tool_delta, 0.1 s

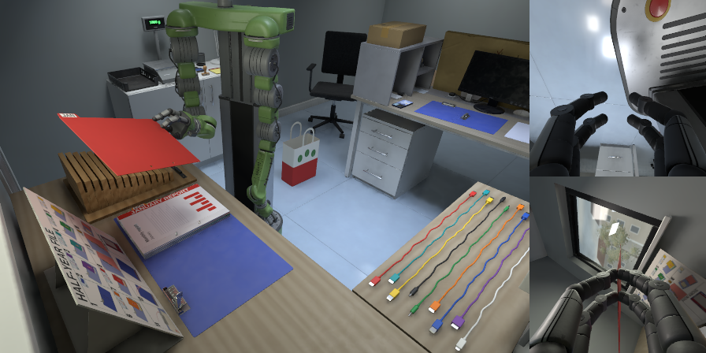R -318 418 922, -40 -41 -82, -55 82 -15, 0, tips 19 -5 146, 18 6 146, -18 5 146, -18 -5 145. L 34 1172 1344, 26 94 24, -71 2 70, 29, tips 18 23 146, 18 -22 147, -18 -22 147, -18 22 147. Base. Camera 1576, 1 55 84, 100 -1 0

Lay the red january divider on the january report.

R472528464488508506500t500527482i500464473m500463473r500535474 L500500500500500500501t500500501i500499500m500499500r500501500
